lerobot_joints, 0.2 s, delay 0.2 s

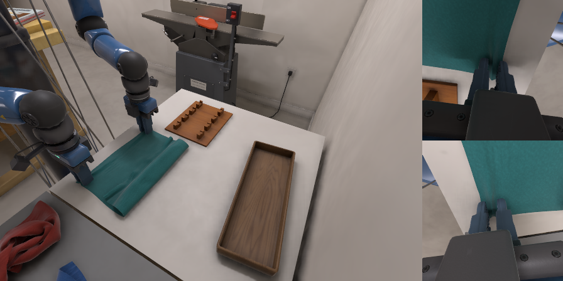R joints -19 -13 107 0 -94 -71, 339 -128 834, 0 0 -100, 100 0 0, 14. L joints -21 -13 107 0 -94 -69, 337 116 834, 0 0 -100, -100 0 0, 14. Torso joints 769. Base. Camera 797 -277 1323, -34 65 -69, 87 50 4
{"right_j1.pos": -18.8, "right_j2.pos": -13.0, "right_j3.pos": 106.9, "right_j4.pos": -0.2, "right_j5.pos": -93.8, "right_j6.pos": -70.9, "right_grip.pos": 15, "left_j1.pos": -20.9, "left_j2.pos": -12.7, "left_j3.pos": 106.6, "left_j4.pos": 0.2, "left_j5.pos": -93.9, "left_j6.pos": -69.3, "left_grip.pos": 15, "t1.pos": 769.5, "forward.pos": 0.0, "left.pos": 0.0, "turn_left.pos": 0.0}

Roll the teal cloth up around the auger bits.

{"right_j1.pos": -18.3, "right_j2.pos": -12.0, "right_j3.pos": 105.5, "right_j4.pos": -0.2, "right_j5.pos": -93.5, "right_j6.pos": -71.5, "right_grip.pos": 5, "left_j1.pos": -20.3, "left_j2.pos": -11.7, "left_j3.pos": 105.5, "left_j4.pos": 0.2, "left_j5.pos": -93.8, "left_j6.pos": -69.8, "left_grip.pos": 11, "t1.pos": 768.8, "forward.pos": 0.1, "left.pos": 0.0, "turn_left.pos": 0.0}
